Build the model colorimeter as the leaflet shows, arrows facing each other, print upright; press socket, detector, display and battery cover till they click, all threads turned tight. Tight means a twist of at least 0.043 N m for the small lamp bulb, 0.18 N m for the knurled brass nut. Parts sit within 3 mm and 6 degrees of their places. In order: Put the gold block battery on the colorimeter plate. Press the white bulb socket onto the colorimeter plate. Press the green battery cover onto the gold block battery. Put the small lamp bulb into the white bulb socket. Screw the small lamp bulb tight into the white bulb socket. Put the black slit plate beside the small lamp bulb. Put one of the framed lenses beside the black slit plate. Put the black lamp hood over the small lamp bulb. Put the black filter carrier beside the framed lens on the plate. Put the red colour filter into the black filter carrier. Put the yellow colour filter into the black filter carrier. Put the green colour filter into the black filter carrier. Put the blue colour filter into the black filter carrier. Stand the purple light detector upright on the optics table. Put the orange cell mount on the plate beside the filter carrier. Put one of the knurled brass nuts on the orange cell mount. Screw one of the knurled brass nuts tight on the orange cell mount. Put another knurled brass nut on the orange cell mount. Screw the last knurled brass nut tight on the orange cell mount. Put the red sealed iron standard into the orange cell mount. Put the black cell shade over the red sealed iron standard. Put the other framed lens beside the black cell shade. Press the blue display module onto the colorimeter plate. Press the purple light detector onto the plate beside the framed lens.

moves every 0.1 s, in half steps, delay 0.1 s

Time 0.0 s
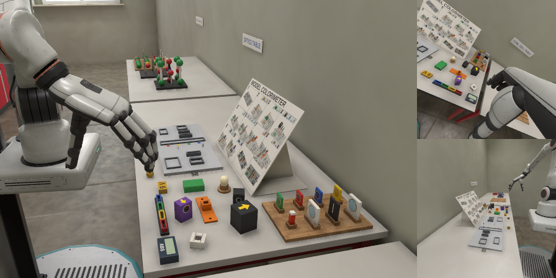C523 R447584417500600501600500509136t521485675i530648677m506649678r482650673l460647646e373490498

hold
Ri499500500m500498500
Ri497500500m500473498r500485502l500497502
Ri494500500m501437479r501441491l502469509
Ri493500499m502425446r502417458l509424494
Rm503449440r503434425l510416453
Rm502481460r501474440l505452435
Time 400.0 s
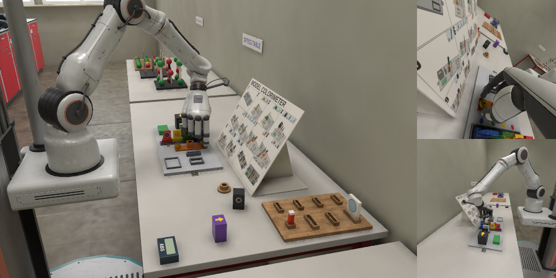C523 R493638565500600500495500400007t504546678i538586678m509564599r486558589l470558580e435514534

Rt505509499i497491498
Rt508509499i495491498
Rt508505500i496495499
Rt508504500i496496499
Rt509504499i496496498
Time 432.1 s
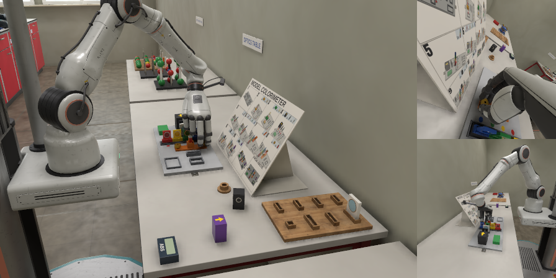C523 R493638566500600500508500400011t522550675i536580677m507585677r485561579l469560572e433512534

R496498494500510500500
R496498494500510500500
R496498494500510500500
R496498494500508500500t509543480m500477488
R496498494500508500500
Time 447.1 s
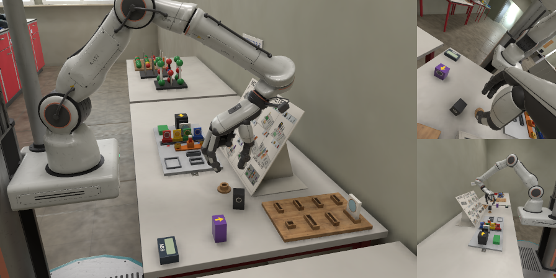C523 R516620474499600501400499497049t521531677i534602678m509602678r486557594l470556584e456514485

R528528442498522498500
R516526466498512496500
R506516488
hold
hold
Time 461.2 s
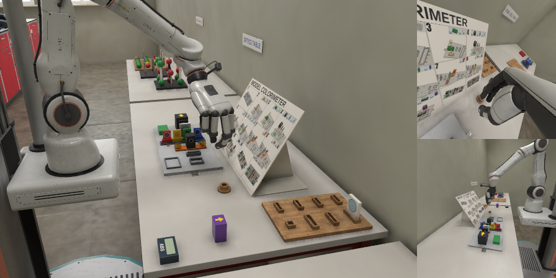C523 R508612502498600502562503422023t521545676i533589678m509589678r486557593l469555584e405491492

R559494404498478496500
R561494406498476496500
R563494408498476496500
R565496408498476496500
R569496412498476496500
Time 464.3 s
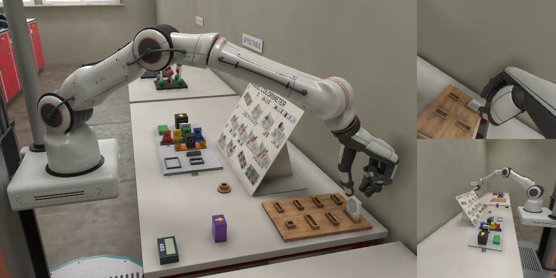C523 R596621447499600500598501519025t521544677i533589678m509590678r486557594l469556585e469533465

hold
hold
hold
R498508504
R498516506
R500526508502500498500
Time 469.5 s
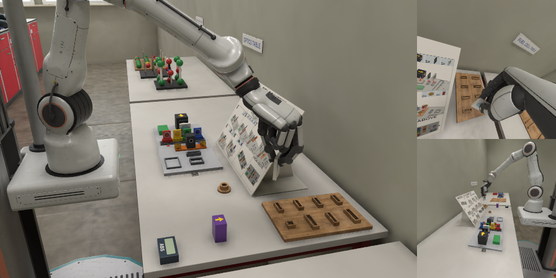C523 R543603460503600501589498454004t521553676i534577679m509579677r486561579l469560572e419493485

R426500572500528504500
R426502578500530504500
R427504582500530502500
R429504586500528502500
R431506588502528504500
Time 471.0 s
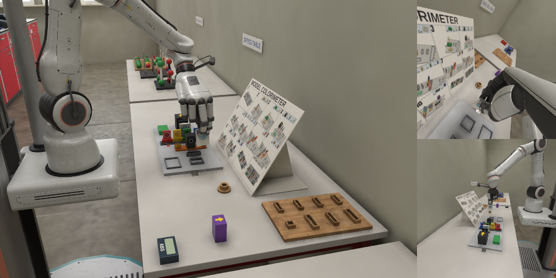C523 R491612531505600497530496405004t521553676i533577678m509579677r485561579l468560572e412493504

R466548580504520504500
R478548554502514502500
R488542530502506502500
R494524510504502502500
R498508502
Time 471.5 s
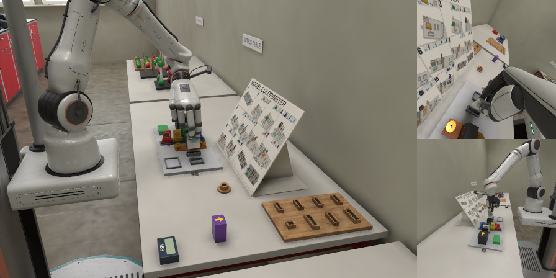C523 R484624546503600497517496402004t521553676i533577678m509579677r485561579l468560572e419498516

hold
Ri498490496
hold
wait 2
R500498494
hold
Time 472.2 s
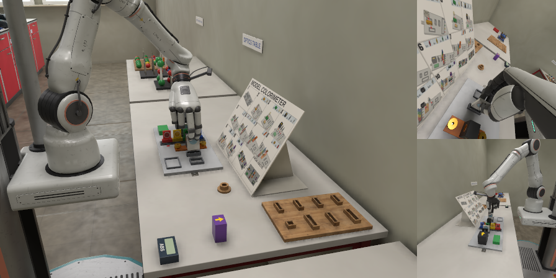C523 R484624546503600498517498401004t521553676i534577678m509579678r485561579l468560572e419498516

hold
hold
R500502498
R500506500500502502500
R500508500500502504500
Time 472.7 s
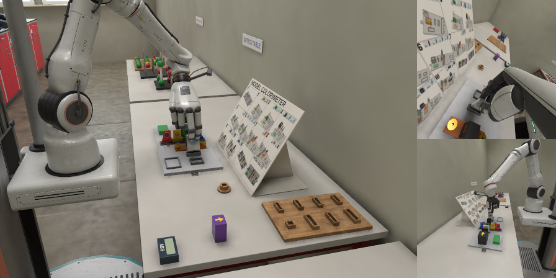C523 R484624545503600498517498401004t521553676i534577678m509579678r485561579l468560572e419498516

R500506500500502504500
R500506498
R500508498
R500508498
R500508498
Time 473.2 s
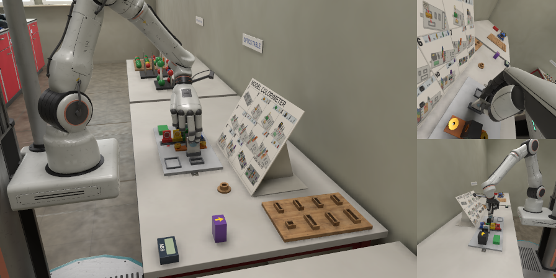C523 R484627546500600498515498401004t521553676i534577678m509579678r485561579l468560572e421499518

R500508498
R498508498
R498508498
R500506498
R500508498
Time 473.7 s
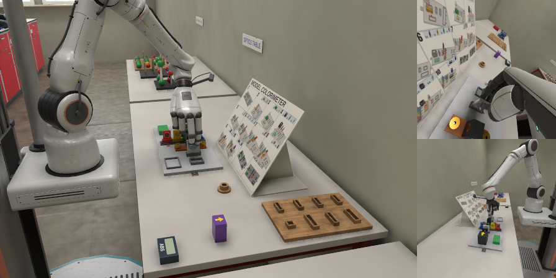C523 R484629546501600498515498401004t521553676i534577678m509579678r485561579l468560572e422500519

R500508498
R498506498
R498498498t504517494i498490497
hold
hold
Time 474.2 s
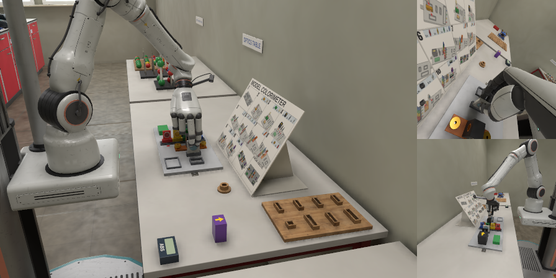C523 R484630546501600498515498401004t522553676i534578679m509579678r485561579l468560572e423500519

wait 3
Rt501509497i499495498m500496498
R500500496t499500500i500499500m500499500
Rt500499500i500501500m500501500
Rt500499500i500502500m500502500
Rt500499500i500503500m500503500
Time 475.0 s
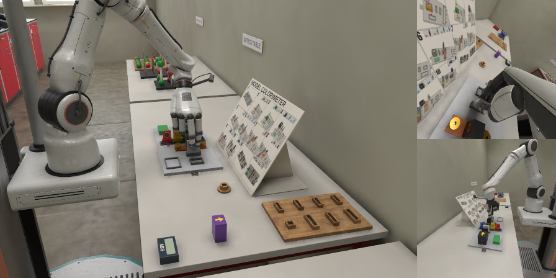C523 R484630546501600498515498401007t521551677i534578679m509580678r485561579l468560572e423500519

Rt501498500i500503500m500503500
Rt500496500i500507500m500504500r500497504l501498504
Rt500498500i499505500r501496505
Rt500499500r500498508l501497508
Rr500499505l500499505
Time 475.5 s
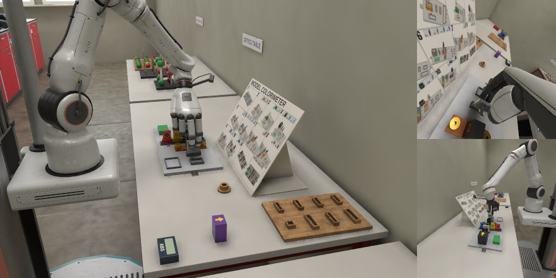C523 R484630546501600498515498401016t521548677i534586679m509585678r486558584l469558576e423500519

R498494498i500500499r500500503l500500504
R498488498r500500503l501500502
R500478498r500500503l501500502
R500466498r500500503l501500502
R500462498r500500503l500500502
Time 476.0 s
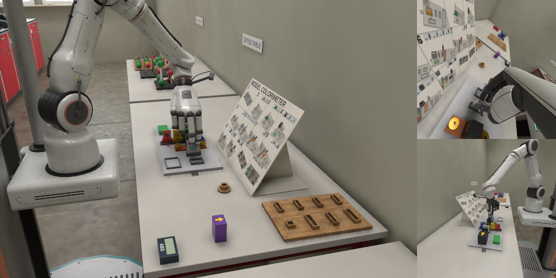C523 R484626546501600498516498401017t522548677i533586678m509585678r486557591l470557582e421499517

R500468498l500499502
R500478498
Rr500500501l501499501
R498498498
hold
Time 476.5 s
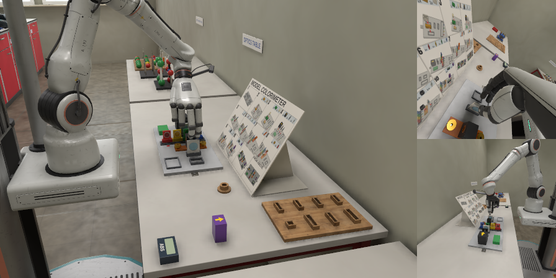C523 R484621546501600498515498401017t522548677i533586678m509585678r486557594l470555585e419497515

hold
R498496474500508500500t500494500i500506500m499506500
R496492446500518500500t500488500i500511500m499512500
R492490418502526500500t500484500i500516500m500516500
R491492404502532500500t500484500i500515500m500515500
R491496396500534500500m500510500
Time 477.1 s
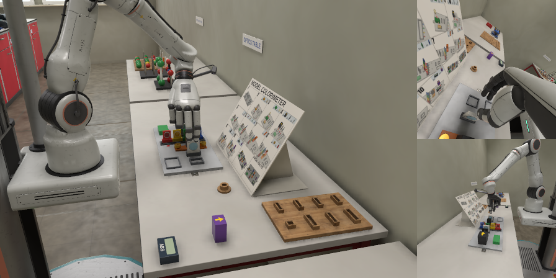C523 R483620533500600499501499400046t522533677i533600678m509600678r486557594l470555585e417495508

R491498394498534502500
R491498392498534502500
R491498394498536500500
R491500394498536500500
R491502394498534500500
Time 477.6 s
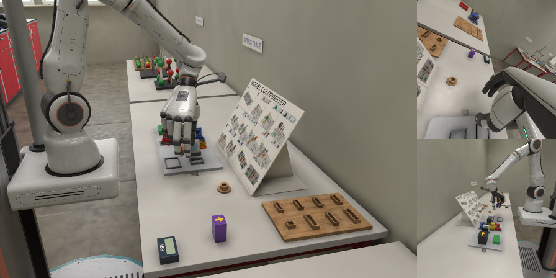C523 R481619505500600500469500405060t521526677i533607678m509607678r486557594l470555585e415493498

R491502394498534500500
R491504394496536500500
R491504394496536500500
R491506392496534500500
R491506394498534500500
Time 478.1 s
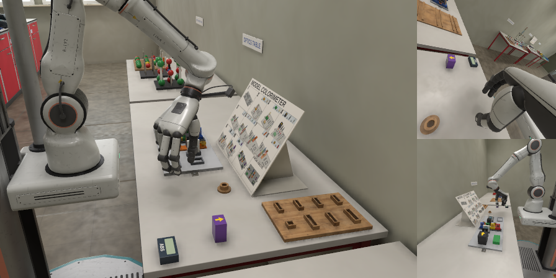C523 R479621477500600501440501420060t521526677i533607678m509607678r486557594l470555585e415492491

R491506396498534500500
R491508394496536500500
R493510396496534500500
R493512396496534502500
R493512396496534500500
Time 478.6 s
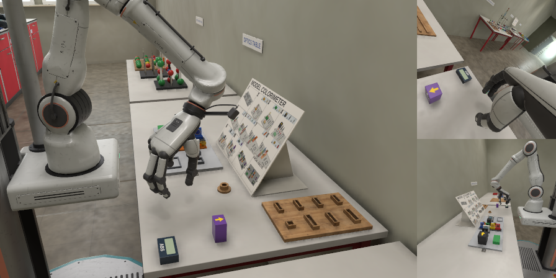C523 R476623449500600502418501443060t521526677i533607678m509607678r486557594l470555585e423494483

R491516396496534500500
R491520398498532500500
R493526406498530500500
R493530416496528500500
R494532442496518500500
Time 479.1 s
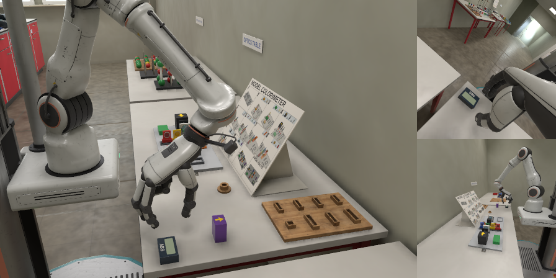C523 R474628425500600502405501468060t522526677i533607678m509607678r486557594l470555585e431499473

R498530466498510500500
R500518486
hold
hold
hold
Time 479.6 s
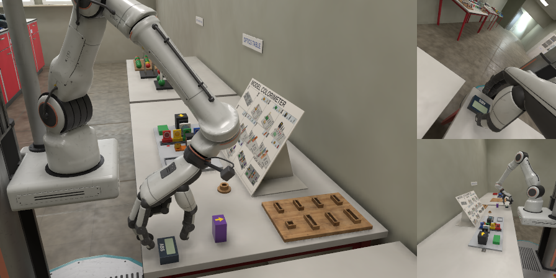C523 R474634416500600501403500477060t522526677i533607678m509607678r486557594l470555585e436503466

hold
hold
R498498502
R498498504
hold
R500500502
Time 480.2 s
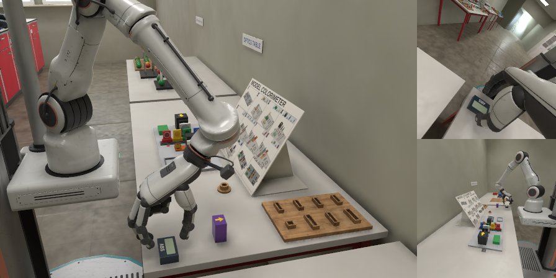C523 R474634416500600501403500477060t522526677i533607678m509607678r486557594l470555585e436503467

hold
hold
R498506502500502500500
R496514502
R496522502498502498500
R496524502498504498500
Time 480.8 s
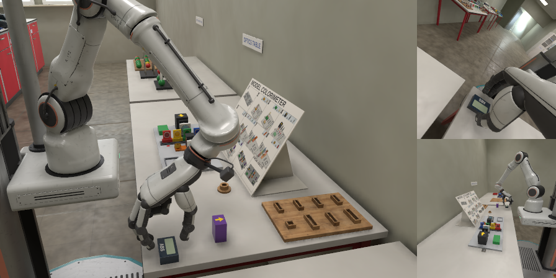C523 R474636417500600501402500478060t522526677i533607678m509607678r486557594l470555585e437504466

R496522502
R498516500t500504500i500498500m500498500
R498510500t500505500i500499500m500499500
R500506500t501516498i500494500m500493499r500500497l500501497
Rt500501500i500497500m500497500r499500500l500500499
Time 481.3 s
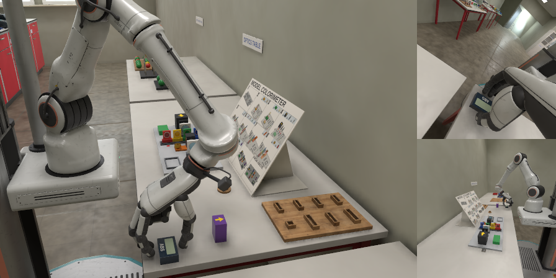C523 R473641417501600500402500480054t522530677i533605678m509606678r486557594l470555585e439505465

R498500502t500510498i500495499m500495499r500500499l500500499
Rt499498501i500499501m500499501r500500502l500500502
Rt499501501i500494501m500494501
Rt500501500i500499500m500499500l501500500
Rt501517496i499494498m500493497r500501496l501500497
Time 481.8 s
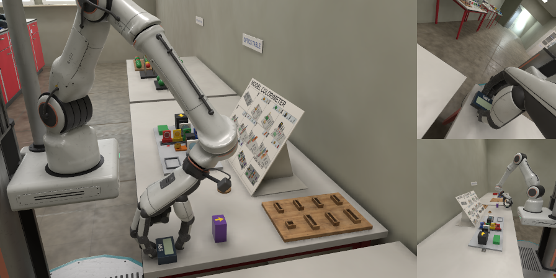C523 R473641417501600500402501480042t521535677i534599678m509599678r486557594l469556585e439505465

Rt503531490i498488496m500488495r500500496l501500496
Rt503532490i498485496m499485495r500500496l501501496
R500498500t503533489i498482495m499483494r500500496l501501496
R500492500r500500496
R498484500i499482496r500501496l500501497
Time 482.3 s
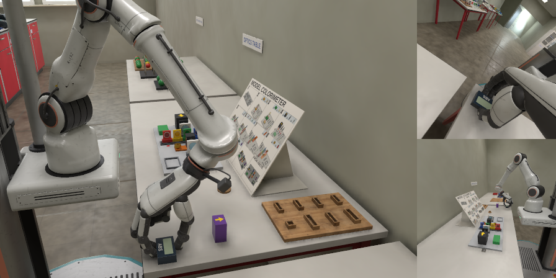C523 R473641417501600500402501480038t522540676i533599677m508599677r486557589l470557579e440505465

R498478502r500501496l500501497
R498476502
R500484500r500501496l500501497
hold
hold
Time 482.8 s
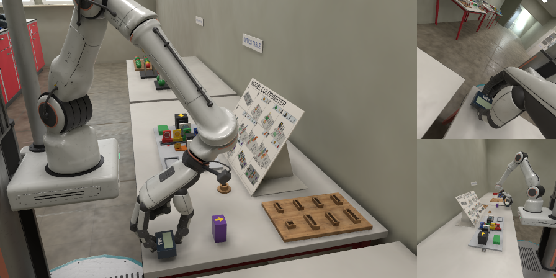C523 R473637417501600500402501480038t522539676i534598678m509599677r486558582l469558574e437503466

Rr499502498l500501498
R498498506
R498490526
R496484550
R496484578500498500500
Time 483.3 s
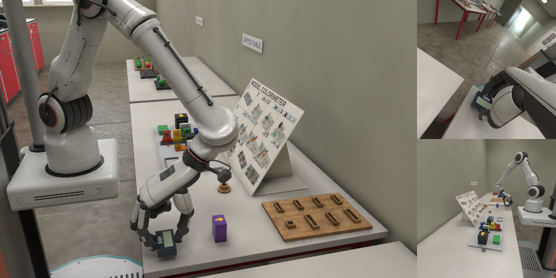C523 R473636420501600500402501480038t522539676i534598678m509599677r486560580l469560572e436502469

R493488598
R493492608
R491494608
R491494606
R493494606502500500500
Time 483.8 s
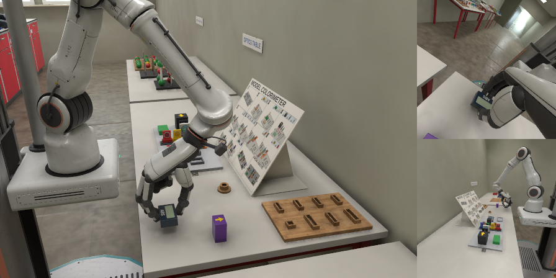C523 R472633444501600499402500479038t522539676i534598678m509599677r486560580l469560572e431498478

R493496608
R493498608502500502500
R493498606
R493498606
R493498606
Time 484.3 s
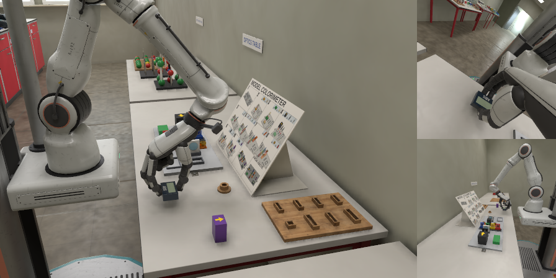C523 R470633476500600497402499478038t522539676i534598678m509599677r486560580l469560572e428496490

R493500606504498500500
R495500606
R495500606
R493502606502500500500
R493502606
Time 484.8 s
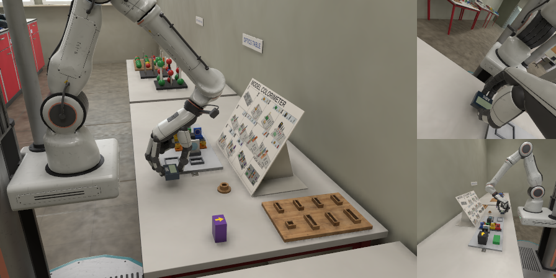C523 R468633501500600497403499477038t522539676i534598678m509599677r486560580l469560572e429497497

R495502600
R495504592
R496506572
R498506548
R498504522
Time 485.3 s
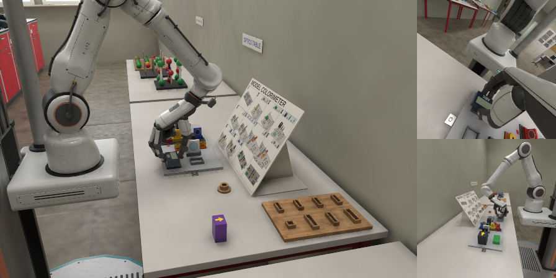C523 R467634528500600496403499477038t522539676i534598678m509599677r486560580l469560572e432500508

hold
hold
hold
hold
hold
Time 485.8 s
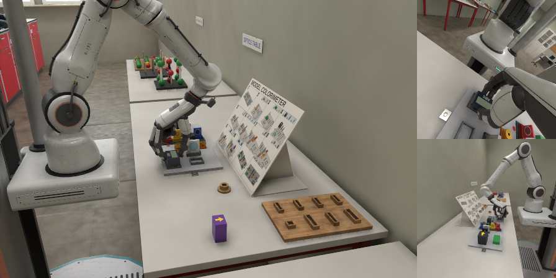C523 R467635530500600498403499477038t522539676i534598678m509599677r486560580l469560572e432500508

R500498496
hold
hold
hold
R500502500
R498506500
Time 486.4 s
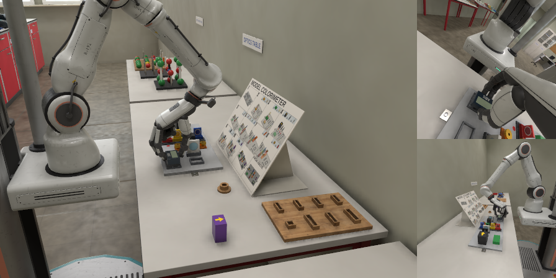C523 R467635529500600498403499477038t522539676i534598678m509599677r486560580l469560572e432500508

R498506500500500502500
R498506500
R498508498498500500500
R498508498
R498508498
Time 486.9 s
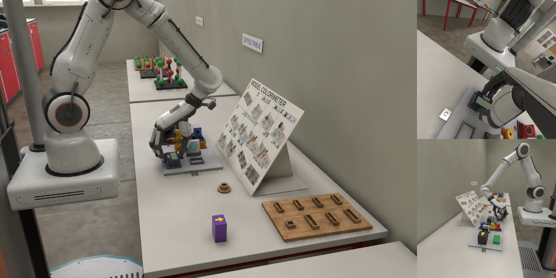C523 R467637529499600497403498477038t522539676i534598678m509598677r486560580l469560572e434501509

R498510498
R498496498
hold
hold
hold
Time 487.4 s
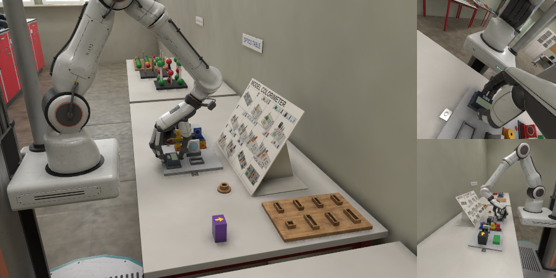C523 R467637529499600497403498477038t522539676i534598678m509598677r486560580l469560572e434501509

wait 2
R498502498t502535488i498482495m500483495r500501499
R496506498
R496510498502502500500
R496512498
R496516498
R498518498
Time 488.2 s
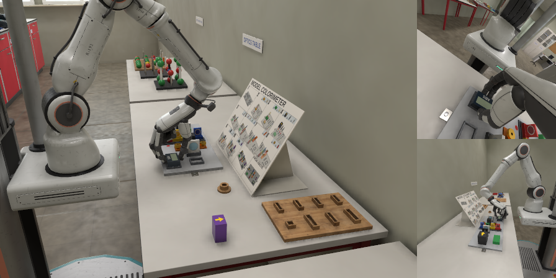C523 R467638529499600498402499478038t521539676i534598678m510598677r486561579l469560572e434501509

R498520498
R498520500t504536487m499483494
R498524500
R498528500
R500500500500500500500
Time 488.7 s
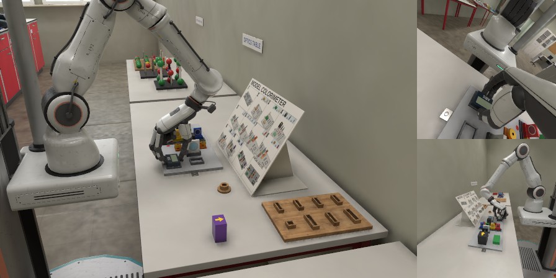C523 R466639529498600498402498478037t522539675i534597677m510598676r486561579l469560572e436502509

R498498500
hold
hold
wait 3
R496500500498500498500
hold
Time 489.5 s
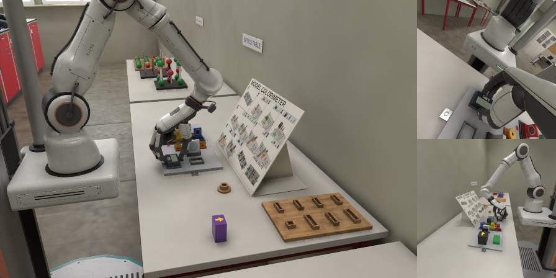C523 R466639529498600498402498478038t522539675i534598678m510598677r486561579l469560572e435502509

hold
hold
hold
hold
R498498498
R498496498
R498494500500500500500
hold
R498498498
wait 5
Rt502524493i498489497m499489496
Rt500506499i500497500m500497500
Rt500499500i500501500m500501500
Rt500499500i500501500m500501500
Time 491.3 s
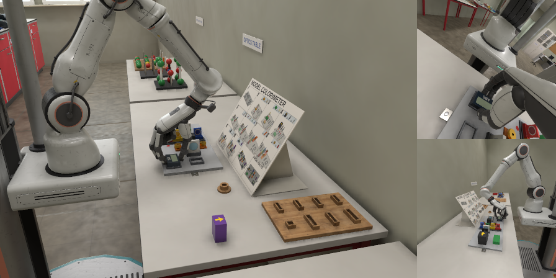C523 R466638529499600498403498478040t522537676i534598678m509598677r486561579l469560572e435502509

Rt500499500i500502500m500502500
Rt500499500i500502500m500502500
Rt500494500i500505500m500505500r500499502l500499502
Rt500493500i500503500m500504500r500495505l501497507
Rm500501500r500497509l501498505
Rt500498500r500499505l501498508
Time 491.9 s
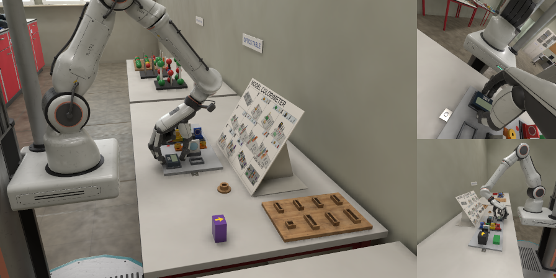C523 R466638529499600497403498478053t521530676i534604678m509604677r486557583l469557576e435502509

Rr500500503
R498492500m500500501r500500503l501499505
R498484500t500501501
R498474498r500500503l501500502
R500470498r500500503
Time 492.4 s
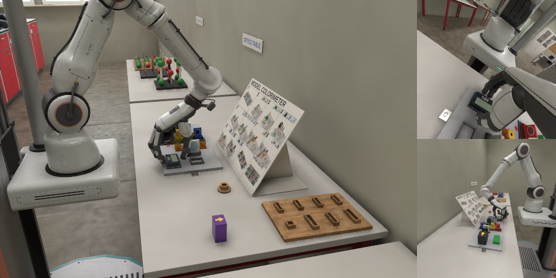C523 R466637530499600497403498478053t521529676i534604678m509604678r486557590l470556583e434501509

R500472498r500500503
R500480498
R498490498
hold
hold
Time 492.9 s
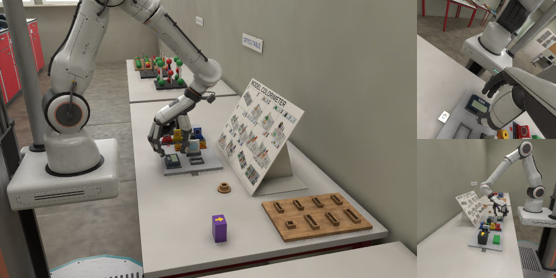C523 R466631529499600498403498478053t521530677i534604678m509604678r486557593l470556585e430499507

R508486476t500502500i500499500m499498500
R518474450t500504499m499498499
R528474422t501516497i499493499m500493498r500501498l500500498
R535482406500502500500t500501500i499500500m500499500r500500501l500499500
R539486396t501509498i499495499m500495499r500500499l500500498
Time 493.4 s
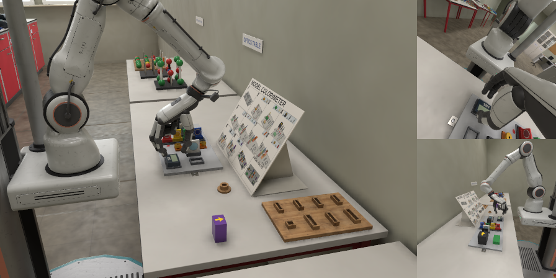C523 R470627520499600498403499478043t522536676i534601678m509600677r486557593l470556584e429498502

R541488394t499493501i501501501m500502501r500500501l500500501
R541492394498500498500
R539494394498502498500
R539494394
R541496392
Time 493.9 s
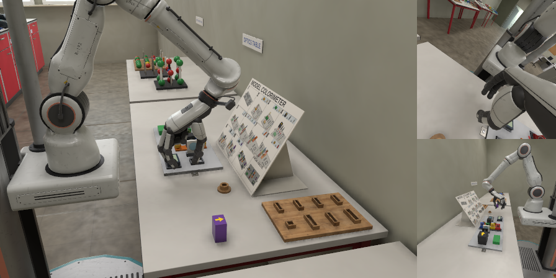C523 R481624493499600500402499479046t521533676i534600678m509600678r486557593l469555584e432498493

R541498394498500500500
R539498396
R539498394
R539500394498502498500
R539502396
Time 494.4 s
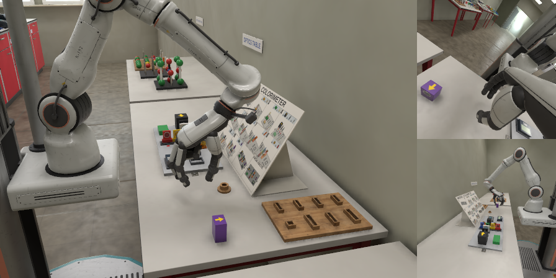C523 R492623464499600501402499480046t521533676i534600678m509600678r486557593l469555585e439501484

R539502396
R539504398
R535504408
R526506430498500498500
R516508452
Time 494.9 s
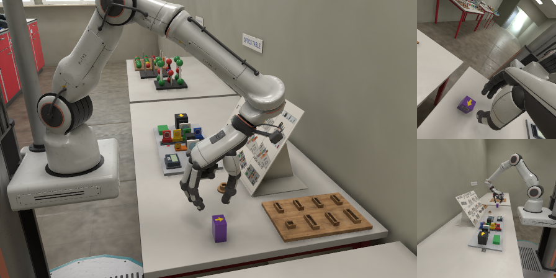C523 R502624438499600501402499481046t521533676i534600678m509600678r486557593l469555585e448509473

R508506476
hold
hold
hold
hold
